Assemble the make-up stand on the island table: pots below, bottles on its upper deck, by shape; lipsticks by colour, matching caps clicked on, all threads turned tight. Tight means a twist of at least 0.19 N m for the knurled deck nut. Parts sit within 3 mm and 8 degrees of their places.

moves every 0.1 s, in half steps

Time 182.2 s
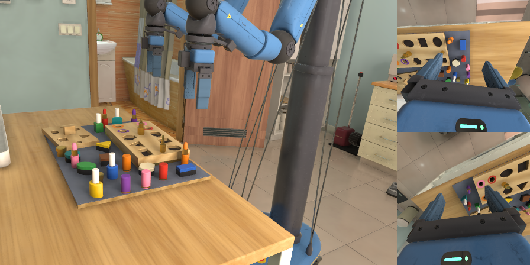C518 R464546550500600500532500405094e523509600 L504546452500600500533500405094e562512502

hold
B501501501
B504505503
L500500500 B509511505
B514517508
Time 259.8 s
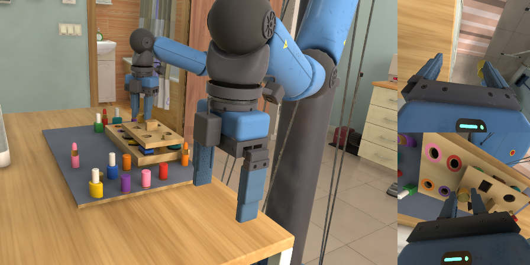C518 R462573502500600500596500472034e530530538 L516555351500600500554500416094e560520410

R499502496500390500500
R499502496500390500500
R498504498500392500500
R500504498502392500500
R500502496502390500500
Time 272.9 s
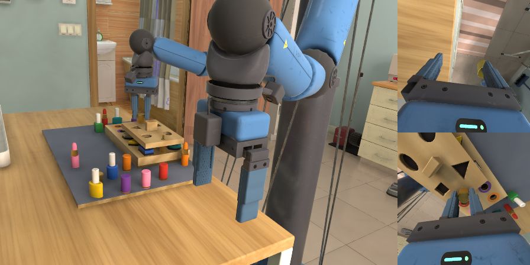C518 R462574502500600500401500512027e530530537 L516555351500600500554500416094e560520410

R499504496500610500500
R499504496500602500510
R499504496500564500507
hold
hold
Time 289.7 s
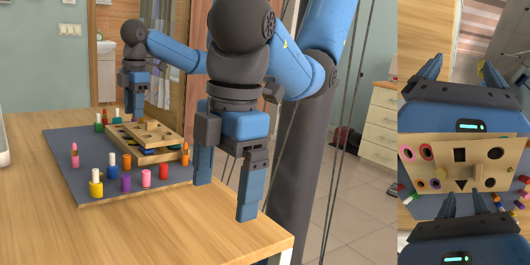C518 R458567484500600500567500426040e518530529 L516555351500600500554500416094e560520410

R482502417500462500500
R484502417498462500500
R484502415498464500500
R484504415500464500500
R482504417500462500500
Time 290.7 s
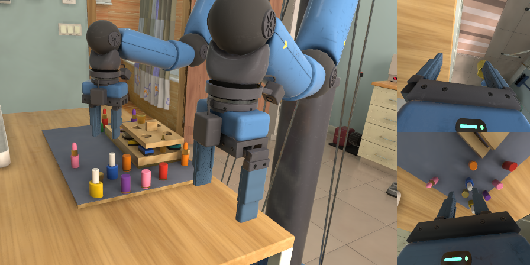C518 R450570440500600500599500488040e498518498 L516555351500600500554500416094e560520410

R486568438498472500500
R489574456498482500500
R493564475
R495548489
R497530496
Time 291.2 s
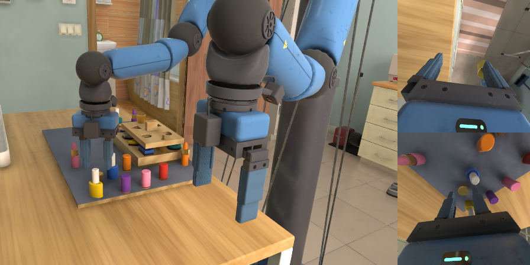C518 R448585430500600500600500504040e493512490 L516555351500600500554500416094e560520410

R497512496500500502500
hold
hold
hold
hold
R497508494
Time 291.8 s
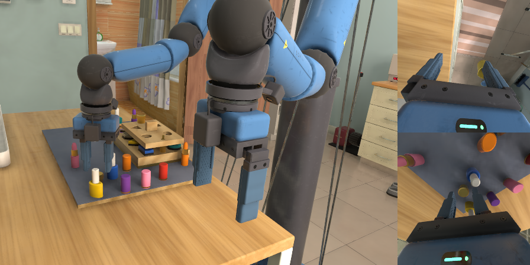C518 R448586431499600500600501504040e494512490 L516555351500600500554500416094e560520410

R495510493
hold
hold
hold
R497516494500500498500
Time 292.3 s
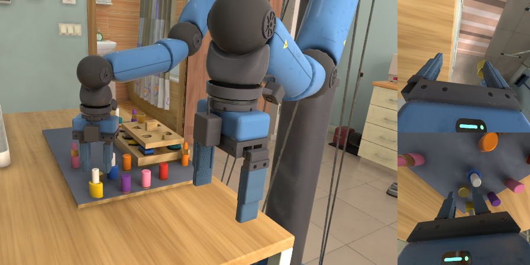C518 R448587430499600500600501504040e493512490 L516555351500600500554500416094e560520410

R497526494
R497528494
R497526494
R497520494
R497514492
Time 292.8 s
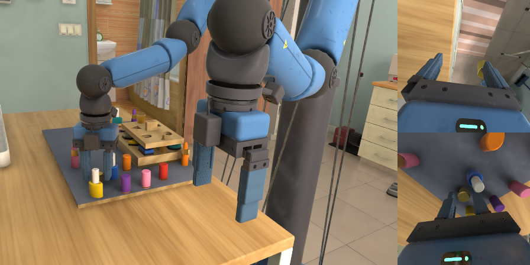C518 R448591430500600500600500504040e492510488 L516555351500600500554500416094e560520410

hold
R495508493
R495508493500500500482
hold
hold
R497506494
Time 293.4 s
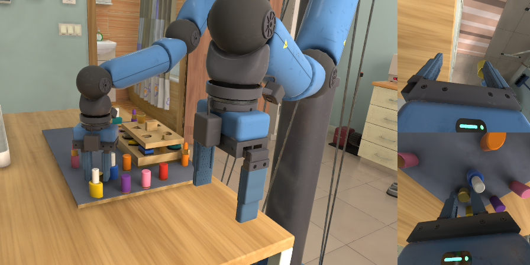C518 R448592430500600500600500504027e492510488 L516555351500600500554500416094e560520410

hold
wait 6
R497504494
hold
hold
hold
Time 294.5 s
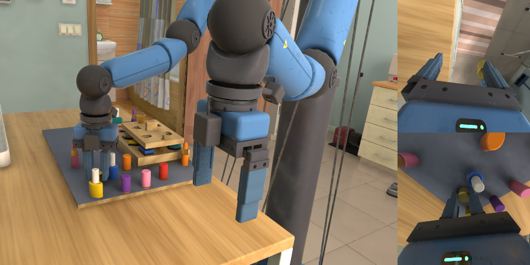C518 R448591430500600500600500504027e492510488 L516555351500600500554500416094e560520410

R497490494502502500500
R497470494
R500448498
R504432502502496498500
R516426516502486498500
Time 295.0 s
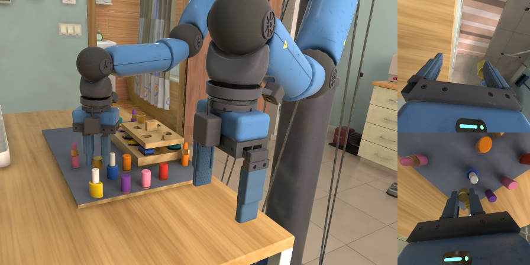C518 R448582431500600500600500503027e494513491 L516555351500600500554500416094e560520410

R531432530500476500500
R543454542500470500500
R548478548502466498500
R550494553502464498500
R548502552502464500500
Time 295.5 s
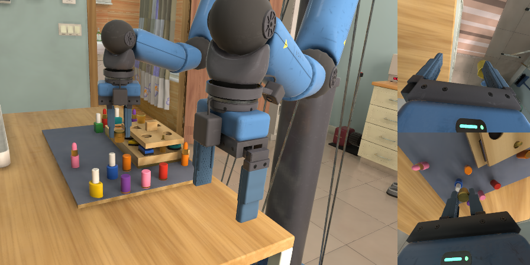C518 R460568444500600500595500532027e504522504 L516555351500600500554500416094e560520410

R548506550502466500500
R548506550500466498500
R548504550500464498500
R550504551502464500500
R548504548502466500500
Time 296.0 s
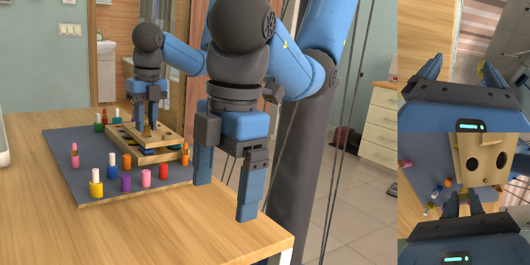C518 R474568459499600500579500562027e516528520 L516555351500600500554500416094e560520410

R546506548500468498500
R538512537500474498500
R525518523500482500500
R511514509
R502506500502498500500
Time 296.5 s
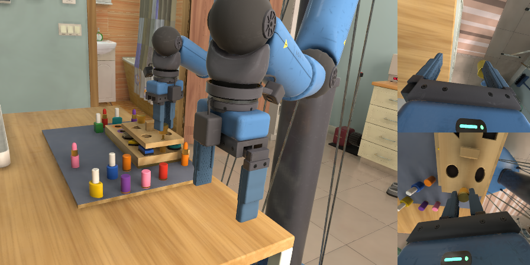C518 R483570468500600500564500576027e523530531 L516555351500600500554500416094e560520410

hold
R497504496
hold
R498506498498500498500
R500508498
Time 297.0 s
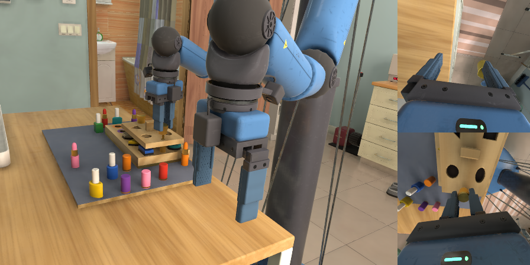C518 R483570468500600500564500577027e522530530 L516555351500600500554500416094e560520410

R500512498
R498514498
R499514496
R498512498500508500500
R498510498502544500500
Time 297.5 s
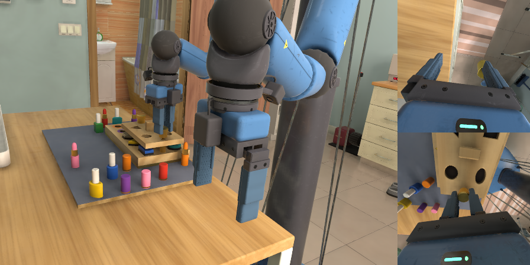C518 R483572468500600500565500576027e523530531 L516555351500600500554500416094e560520410

R498506498502582500500
R498504498500600500500
R498504498500602500500
R498502498500602500500
R498502498500604500500
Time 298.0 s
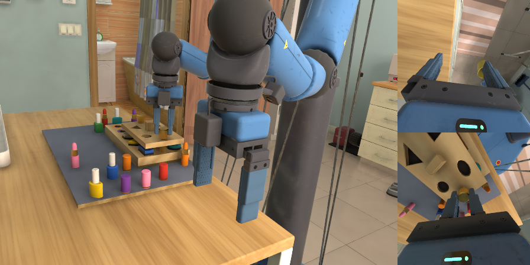C518 R483573468500600499600500496027e523530531 L516555351500600500554500416094e560520410

R498502498502604498500
R498502498500602498500
R498502498500602500500
R498502498500604498500
R498502498500604498500
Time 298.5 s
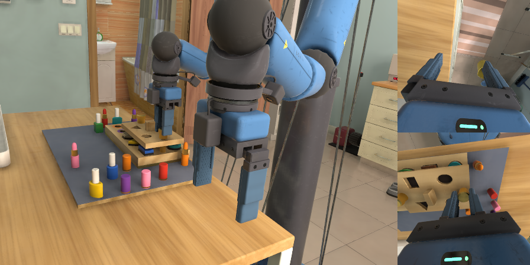C518 R483573468500600499552499415027e523530532 L516555351500600500554500416094e560520410

R498502498500602500500
R498502498500602500500
R498502498500604500500
R498502498500604500500
R498502498500602500500
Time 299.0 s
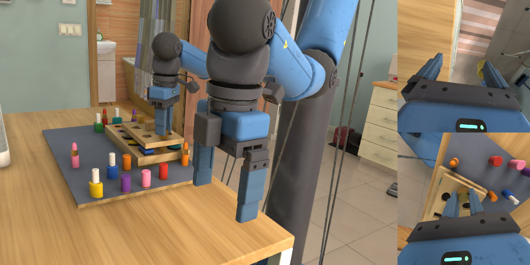C518 R483573468500600499457499409027e523530532 L516555351500600500554500416094e560520410

R498502498500602500500
R498502498500604500500
R498502498500604500500
R496502498500602500500
R496502498500602500500
